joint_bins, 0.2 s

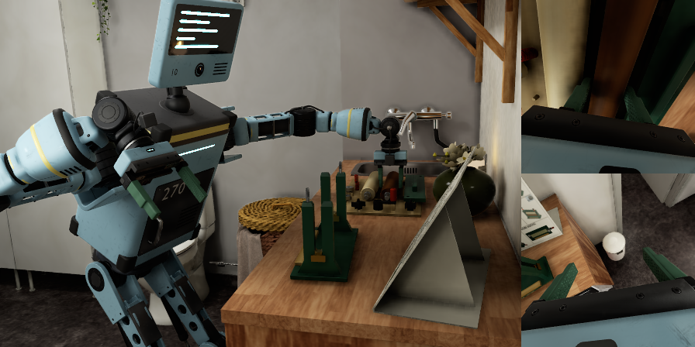R joints 143 91 -89 127 -102 79 41, 464 -442 1140, 70 -6 -71, -8 -100 0, 110. L joints 121 66 -103 54 -83 85 90, 516 638 925, 0 0 -100, 98 22 0, 56. Torso joints 417. Base. Camera 1073 -1136 1381, -51 83 -21, 86 52 -6

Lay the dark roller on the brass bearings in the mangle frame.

129 128 129 128 129 129 128 255 134 128 118 129 132 126 128 130 127 128 128 128
